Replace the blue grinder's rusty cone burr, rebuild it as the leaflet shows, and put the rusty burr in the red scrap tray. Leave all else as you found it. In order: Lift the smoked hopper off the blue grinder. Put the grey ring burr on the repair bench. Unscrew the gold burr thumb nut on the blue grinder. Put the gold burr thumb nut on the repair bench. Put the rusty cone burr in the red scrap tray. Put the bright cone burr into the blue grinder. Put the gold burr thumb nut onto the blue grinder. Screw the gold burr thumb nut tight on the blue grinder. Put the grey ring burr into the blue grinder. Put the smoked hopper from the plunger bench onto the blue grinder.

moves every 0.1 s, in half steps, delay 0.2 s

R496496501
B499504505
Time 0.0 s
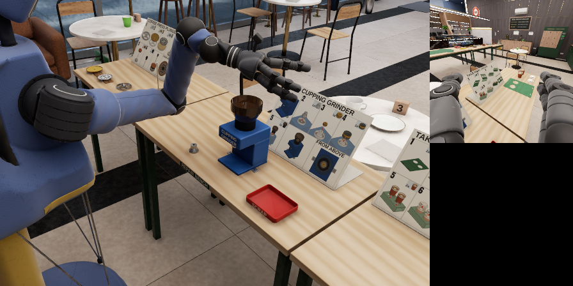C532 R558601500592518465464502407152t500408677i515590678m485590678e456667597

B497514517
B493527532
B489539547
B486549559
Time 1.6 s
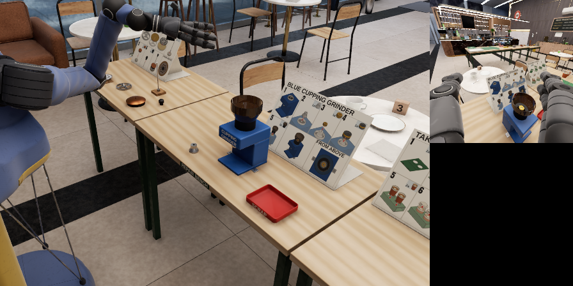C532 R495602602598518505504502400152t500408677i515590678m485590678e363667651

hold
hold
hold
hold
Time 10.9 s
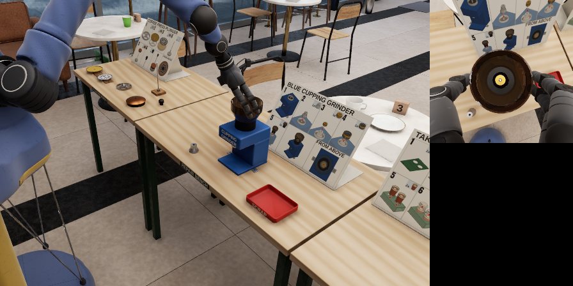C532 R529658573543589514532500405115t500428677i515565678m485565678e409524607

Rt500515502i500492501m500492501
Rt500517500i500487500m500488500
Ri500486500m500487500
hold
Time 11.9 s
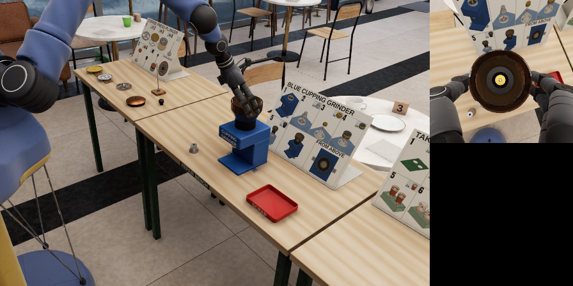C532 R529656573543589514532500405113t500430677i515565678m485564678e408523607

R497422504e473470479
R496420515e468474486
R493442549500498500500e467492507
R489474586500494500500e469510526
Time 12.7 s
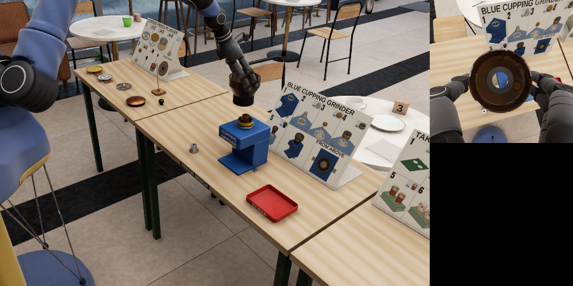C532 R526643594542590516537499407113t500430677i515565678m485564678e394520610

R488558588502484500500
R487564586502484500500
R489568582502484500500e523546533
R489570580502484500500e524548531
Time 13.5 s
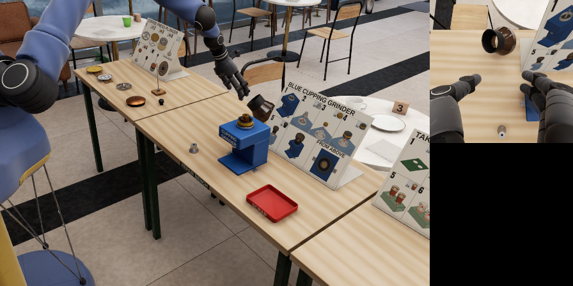C532 R522673631536590525557500418075t500450677i515547678m485548678e397539627

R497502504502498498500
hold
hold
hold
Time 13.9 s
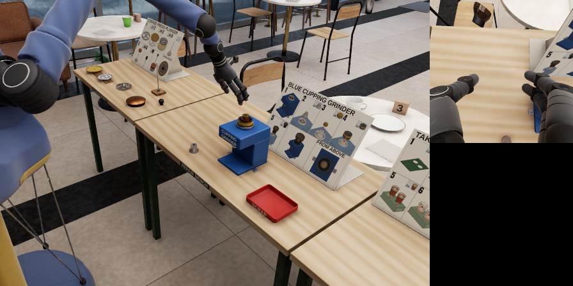C532 R522677635536589526558500419094t500441677i515558678m485557678e397542628

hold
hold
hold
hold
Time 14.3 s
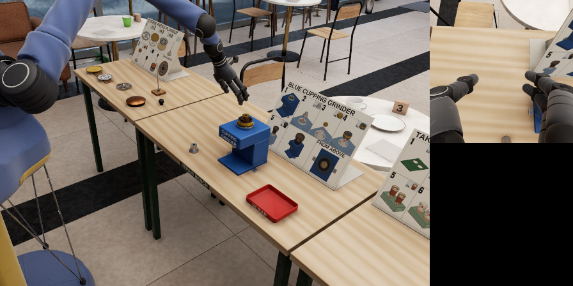C532 R522677635536589526558500419094t500441677i515558678m485557678e397542628

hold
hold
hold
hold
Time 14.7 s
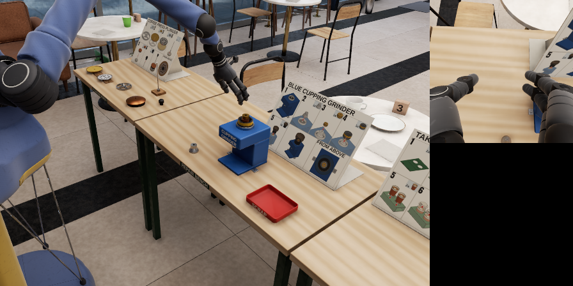C532 R522677635536589526558500419094t500441677i515558678m485557678e397542628

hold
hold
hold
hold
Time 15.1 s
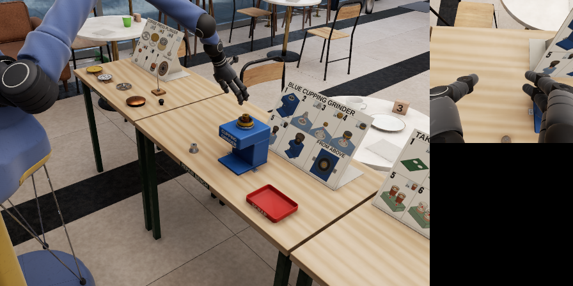C532 R522677635536589526558500419094t500441677i515558678m485557678e397542628

hold
R503500510t500496500i500504500m500504500
R511504523t500488500i500512500m500513500
R522514545502498498500t500482500i500520500m500520500
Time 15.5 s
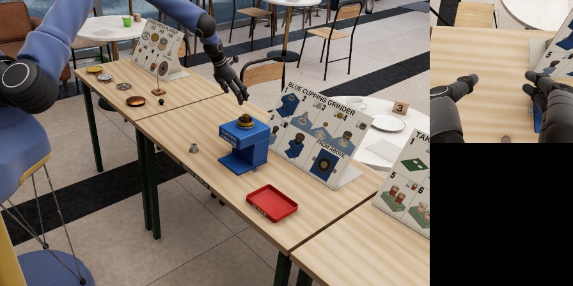C532 R522677636536589526558500419096t500440677i515559678m485558678e398543628

R533520566503496496500t500482500i500519500m500519500e530538514
R539526580503494496500t500487500e538544513
R544524585e540550515
R544526587503496496500e542556515
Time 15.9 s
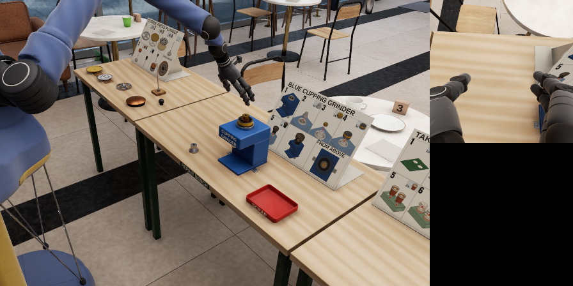C532 R529682649537588528561500420137t500420677i515579679m485579678e402549631

R546526589505496495500e544558514
R544528587505496495500e546560512
R546526587505494495500e548562510
R546526589505494493500t500501500e549564507
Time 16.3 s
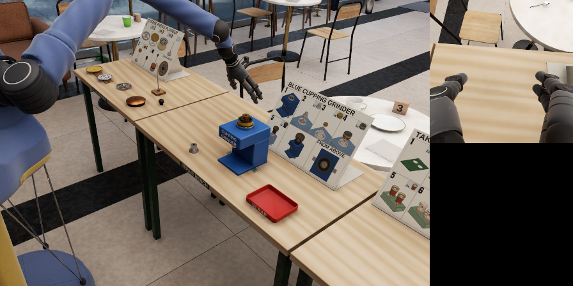C532 R540688668538587531563501422141t500417677i515581679m485580678e410559634

R546526587505496493500
R546528589505496495500
R544526587505496495500e548588510
R546528587505496495500e546600510
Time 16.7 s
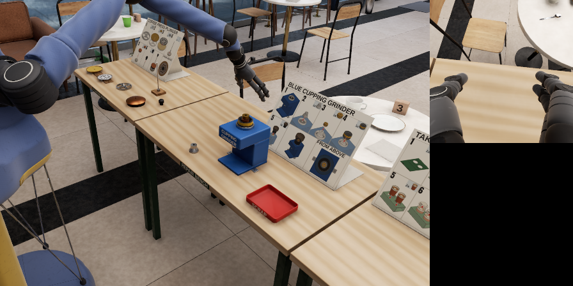C532 R550695687539585534565501424140t500418677i515581679m485580678e419572635

R544528589505494493500e553596501
R546526589505494493500e563594490
R546524587505496495500e563608486
R541524581505496495500
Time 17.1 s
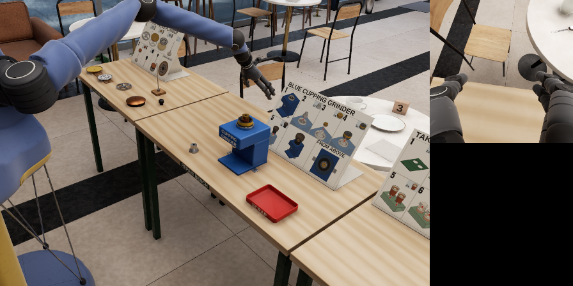C532 R560702707540583537568500426140t500418677i515581679m485580678e428590636

R536524574505496495500
R527514553503496496500
R516506530e547574474
R504498514504498497500e526552484
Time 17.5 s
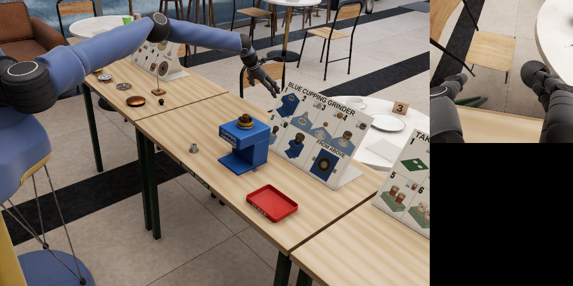C532 R569707722541582540569500428140t500418677i515581679m485580678e440608632

R497498504
hold
hold
hold
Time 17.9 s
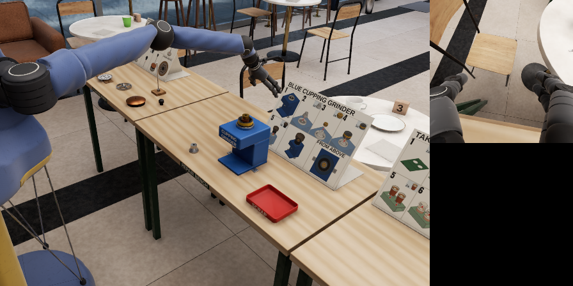C532 R570708724542581541570500429140t500418677i515581679m485580678e441612631

hold
hold
R496496497
hold
hold
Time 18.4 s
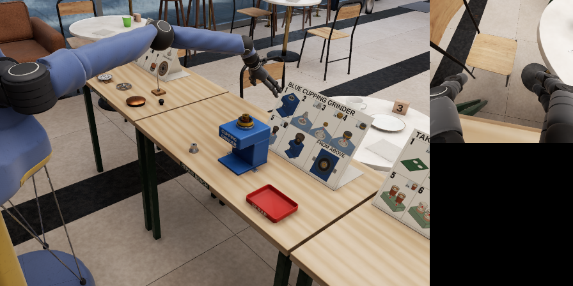C532 R570708724542581541570500429140t500418677i515581679m485580678e441612631

hold
R498484498t500508500i500493500m500492500
R497466496t500511500i500489500m500488500
R495438493t500510500m500488500
R490416489498502502500t500507500i500490500m500488500
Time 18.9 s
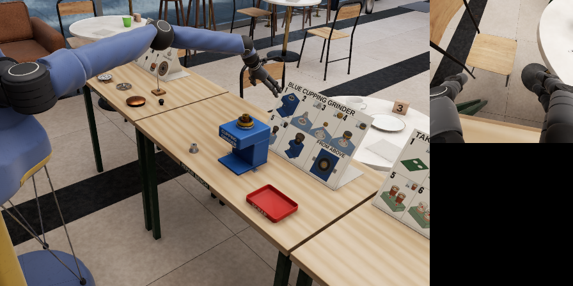C532 R570706724542581541570500429132t500422677i515577679m485576678e441610631

R489400477t500504500i500490500m500488500
R487398461497502504500t500504500i500489500m500488500
R483402450497504504500t500506499i500490499m500488500e493432491
R482410438497506504500t500508499i500489499m500488500e487428492
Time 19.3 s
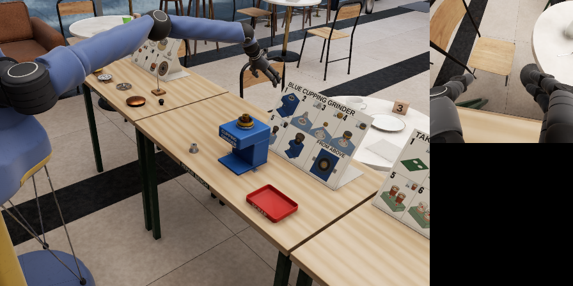C532 R569689721541582540569501428109t500432677i515564679m485561678e436595632

R478420428499506504500t500509500i500489500m500490500
R475428421499508504500t500509500i500489500m500495500
R472436413499508504500t500509500i500495500m500496500
R472444409498508502500t500509500i500496500m500498500e467444496
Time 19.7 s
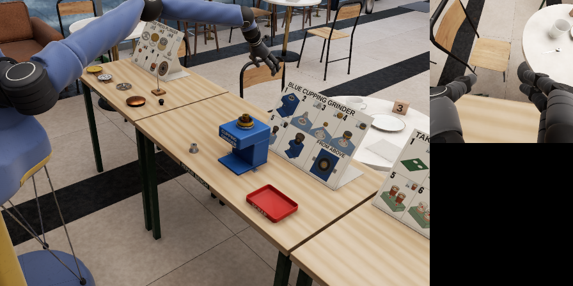C532 R565671707540583538566502425087t500441677i515551678m485548678e427577632

R471452405500510502500t500499500i500499500m500499500
R471456403500512502500t500503500i500495500m500496500
R471462401500510500500t500503500i500499500m500499500
R470468399500510500500t500505500e471464496
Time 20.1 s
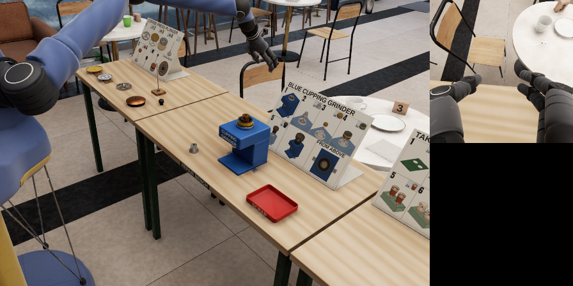C532 R560660687542583536561504421077t500447677i515547678m485546678e416564632

R470472397500512502500t500501500i500499500m500500499e477462491
R470476395499512504500t500506499i500495499m500496499e483468490
R468480395497512504500t500502500i500501500m500501500e487472490
R470482397497512506500i500502500e492474487
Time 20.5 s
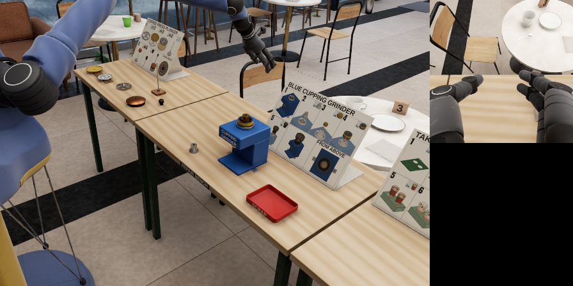C532 R554654666544583534555505417071t500451677i515545678m485544678e408554631

R470484395497512508500e500476486
R470488395495512509500e504478483
R470492395493510511500e510478481
R470492397492510513500e517482480
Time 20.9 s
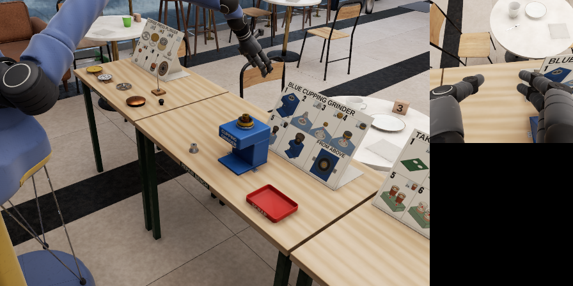C532 R548651644543585530547507412070t500453677i515545678m485545678e404547628

R472494395488510518500e527482476
R472498395487510522500e538486471
R472500399486510528500e552488465
R475502402482508533500e561492461
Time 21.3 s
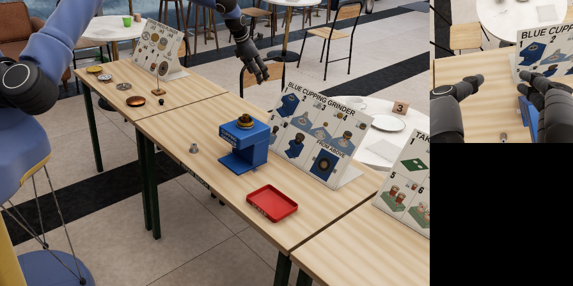C532 R542650622536591521541505409070t500453677i515546678m485545678e407541623

R477506402480506533500e569496458
R477508402482506533500
R474510399486506530500
R472514397487504524500
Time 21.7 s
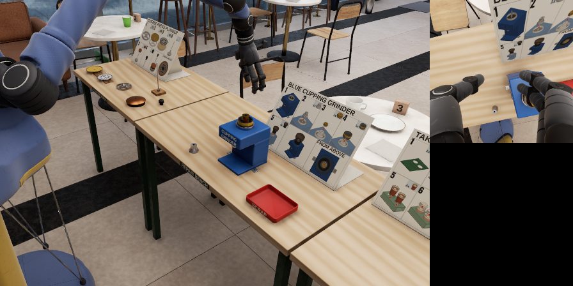C532 R537652601516598509535503406070t500453677i515546678m485545678e418538615

R473522403490504517500
R475526419493502511500e538516485
R482526442
R490520467
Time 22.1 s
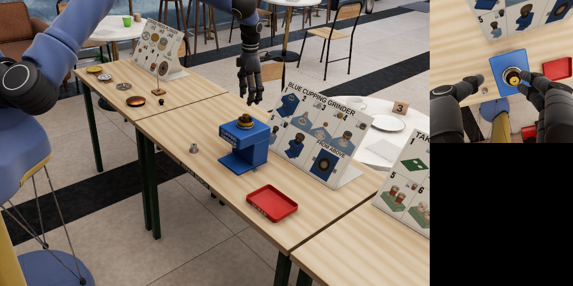C532 R531656580501600501531501405070t500453677i515546678m485545678e426540610

R494510487
hold
hold
hold
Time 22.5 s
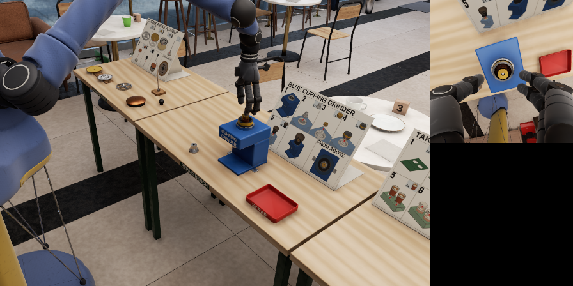C532 R529660574500600500531500405070t500453677i515546678m485545678e428541610

R499506496
R499516496
R499532496
R499544496
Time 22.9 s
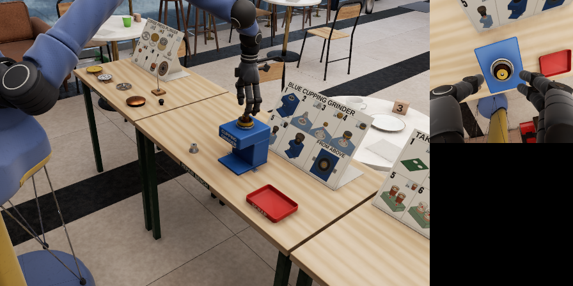C532 R530662574500600500531500405070t500453677i515546678m485545678e428542611

R498546498
R496540499
R496528499e516520502
R496518499
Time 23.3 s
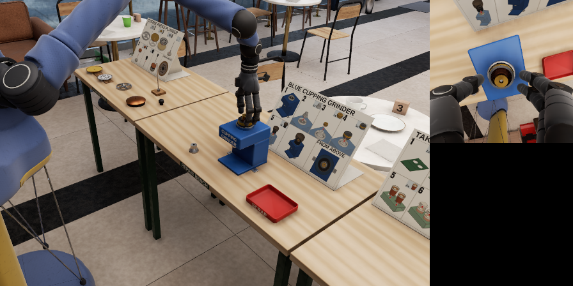C532 R530672574500600500531500405070t500453677i515546678m485545678e431548613

hold
R498500498
Rt500504500i500496500m500496500
Rt500512500i500488500m500488500
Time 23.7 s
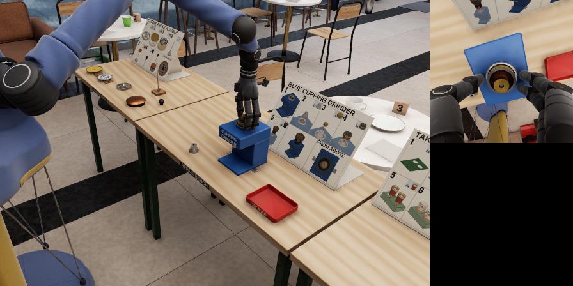C532 R530674574500600500531500405070t500453677i515546678m485545678e432549613

Rt500512500m500488500
Rt500512500i500488500m500488500
Rt500501500i500501500m500501500
Rt500507498i500497499m500497499
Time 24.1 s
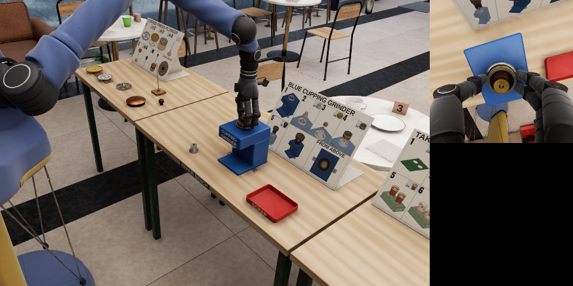C532 R530674574500600500531500405051t500462677i515536678m485535678e432549614

Rt500514495i500491497m500492497
Rt500516495i500488497m500489497
Rt500518495i500485497m500486497
hold
hold
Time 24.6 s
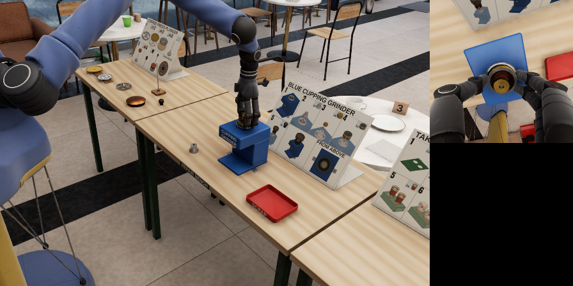C532 R530675574500600500531500405049t500464676i515536678m485535678e432550614

R496486499
R496474501
R498454500
R498438500
R494422501
R485422510e480462485
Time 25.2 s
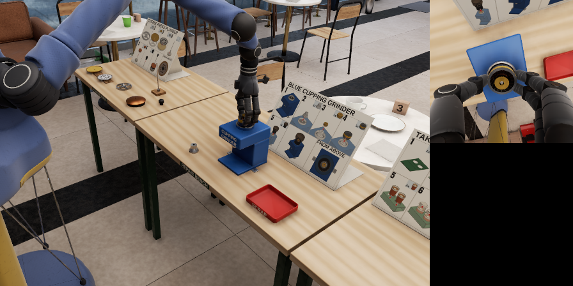C532 R530669574500600500531500405049t500464676i515536678m485535678e430545612

R465448537500498500500e464474505
R444482564500494500500e450494531
R435516575498492500500e448516547
R437540573500490500500e455530553
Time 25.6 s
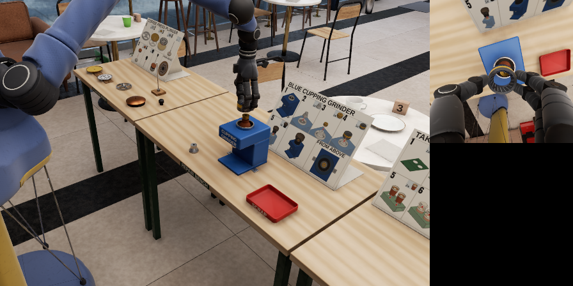C532 R525657579500600500533500405049t500464676i515536678m485535678e420539614

R440560567500488500500e464540551
R446566562500486502500
R447572558500484502500
R449578555502484500500
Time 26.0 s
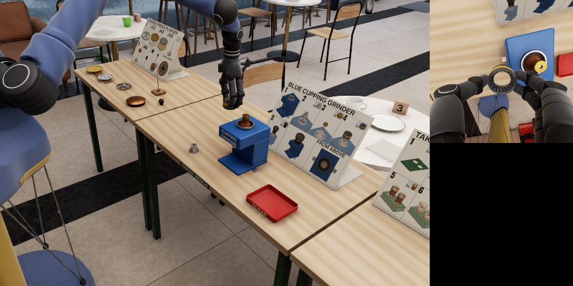C532 R512667595500600500540499408049t500464676i515536678m485535678e409546626

R454582549502486500500e482558543
R459586544500486500500e489558538
R466592535500488500500e499564534
R472596530502490500500e503568534
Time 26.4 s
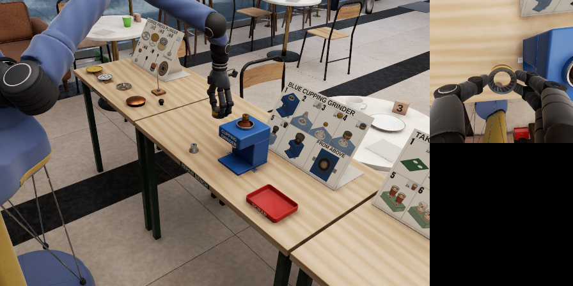C532 R502685606500600500550500413049t500464676i515536678m485535678e403558635

R479596521502494500500e512568527
R485588512500496500500e517564522
R492568503e522554513
R496548501e517540510
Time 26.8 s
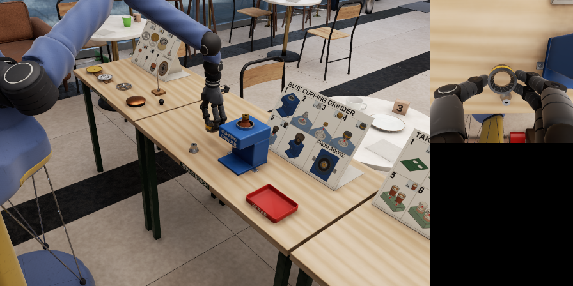C532 R497706612499600500555500417049t500464676i515536678m485535678e404571641

R498528498e515528504
R496516499t500513497i500489498m500490498e510518503
R496506499t500504499i500496499m500497499
Rt500499500i500501500m500501500
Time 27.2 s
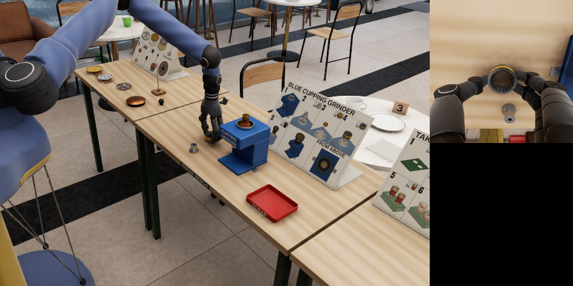C532 R497716612499600500556500417049t500464676i515536678m485535678e405577643

Rt500498500i500502500m500502500
R500498498t500497500i500504500m500504500
Rt500496500i500505500m500505500
Rt500491500i500508500m500509500
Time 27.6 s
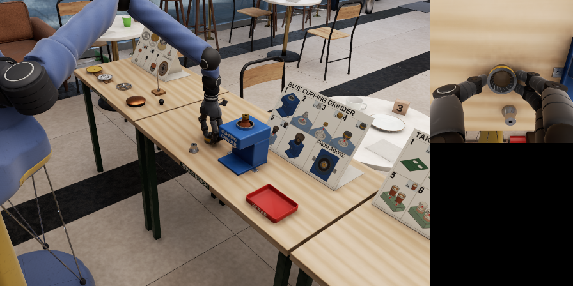C532 R497717612500600500556500417053t500461676i515537678m485536678e406577643

Rt500493500
hold
hold
hold
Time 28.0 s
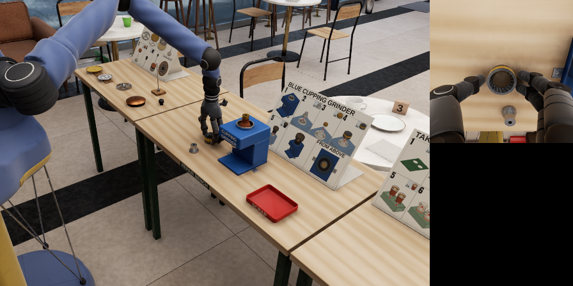C532 R497717612499600500556500417068t500454676i515545678m485544678e406577643

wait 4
R498496500
hold
hold
hold
R498484498
R498468498502502498500t500504500i500496500m500496500
R498446498502520498500t500512500i500488500m500488500
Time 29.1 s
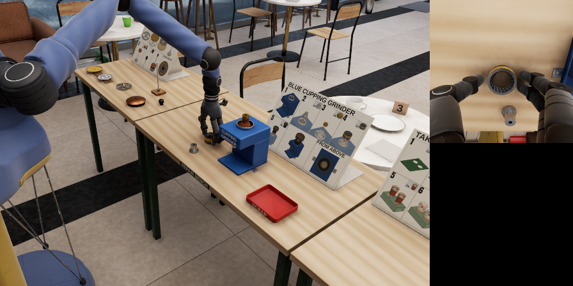C532 R497717613499600500556500417070t500453676i515545678m485545678e405577643

R498430498503542496500
R499420496509570491500t500512500i500488500m500488500e482426474
R501416492516594486500t500502500i500499500m500499500
R502416486526604484500t500507499i500495499m500495499
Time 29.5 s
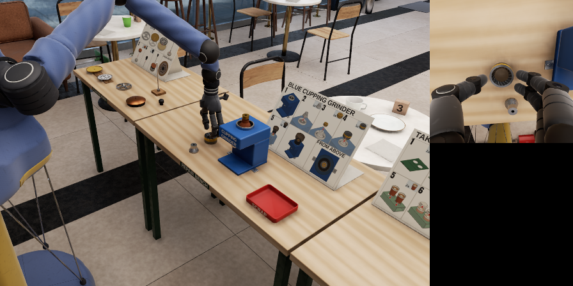C532 R497705612503600502537501407050t500463676i515536678m485535678e401565639

R504424483532604484500t500501500i500500501m500500501e469426468
R508428483534602485500t500507499i500494499m500494499e471430466
R510432481539602489500t500501501i500498501m500498501e473438467
R513434476542602494500t500503499i500497499m500497499e483442464
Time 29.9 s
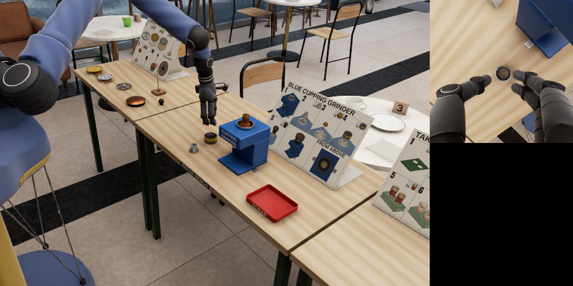C532 R499689610519597514464520409041t500469676i515532678m485532678e393547632

R516438472544602500500t500509497i500492498m500492498e491446463
R520442469543598506500t500499500i500499500m500499500e499452464
R522446467540596513500e505456463
R523448465535594520500t500494502e515456458
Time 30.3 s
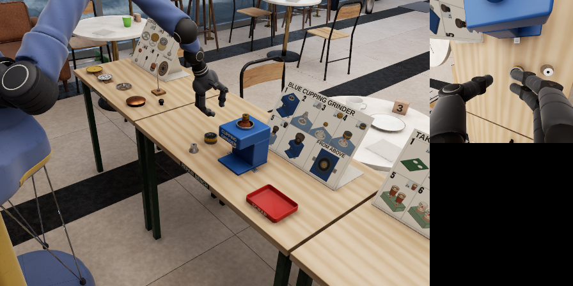C532 R503676605536591522415541468028t500475674i515526677m485526677e390534623

R527452464529592524500e522458455
R529456462526592529500e532464451
R531462460522592531500e543468448
R535466457517592534500e555472444
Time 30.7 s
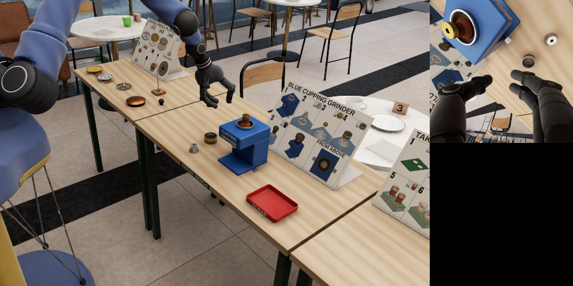C532 R509666598536591519412526540035t500470676i515528678m485528678e394523613

R537468457511592535500e567476441
R538472455509594535500e576480433
R542476450505598534500e587484426
R545482446500598532500e596490417
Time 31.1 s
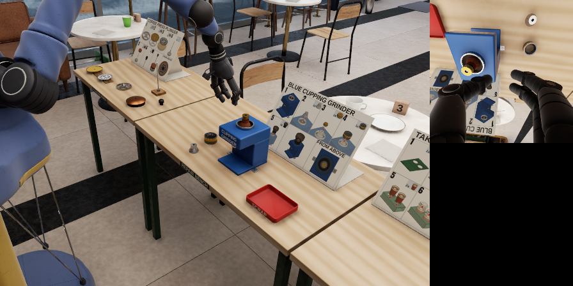C532 R517659588521597509455501589036t500470676i515528678m485528678e406517599

R547488441499596526500e595496415
R541496446498586518500e584500422
R529502462499562510500
R515504478498538502500
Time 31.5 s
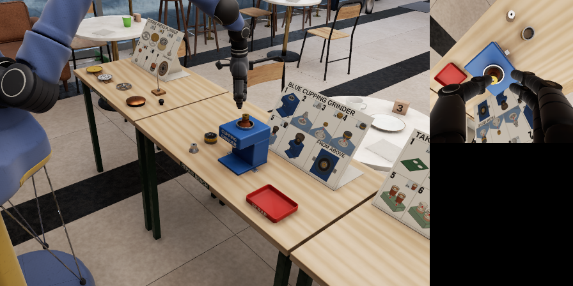C532 R526657577503600501525498597036t500470676i515528678m485528678e423514582

R503502492498518500500
hold
hold
hold
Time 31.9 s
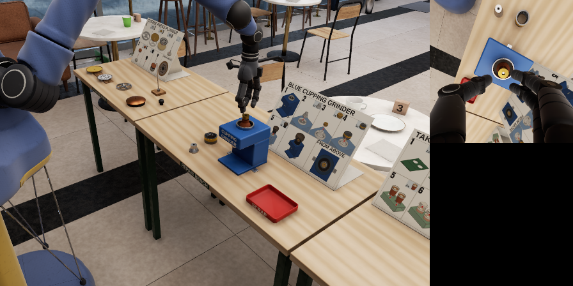C532 R530658573499600500548501588036t500470676i515528678m485528678e427514578

hold
R498508500
R496520503
R496534501
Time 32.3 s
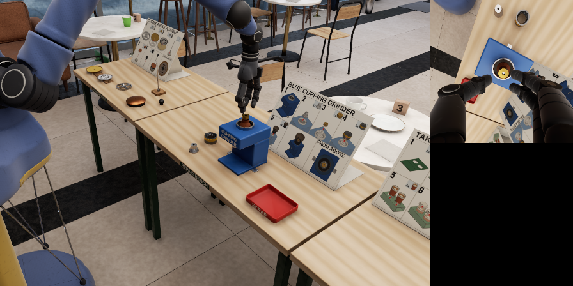C532 R530659573499600500548501588036t500470676i515528678m485528678e428515578

R496542499
R498538498
R498524498
R498510498
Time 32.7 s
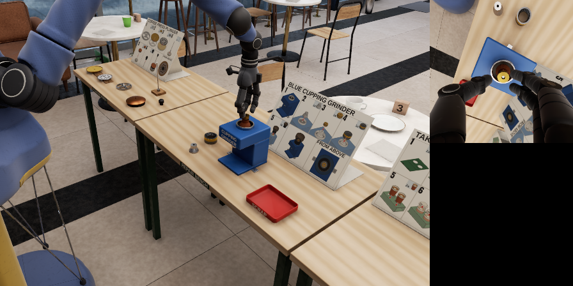C532 R530667573499600500548501588036t500470676i515528678m485528678e431518581

hold
hold
Rt500503500i500497500m500496500
Rt500511500i500489500m500489500
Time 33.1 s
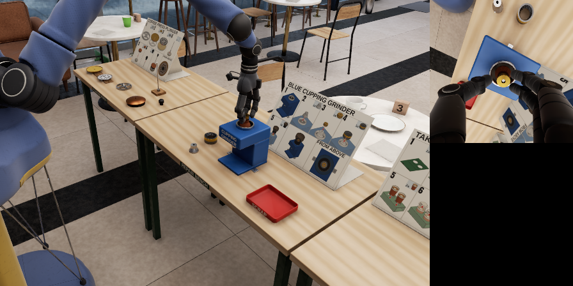C532 R530670573500600500548501588036t500470676i515528678m485528678e432519581

Ri500489500m500489500
Rt500511500i500489500m500490500
Rt500503498i500497498m500497498
R496496499t500512494i500490495m500491495
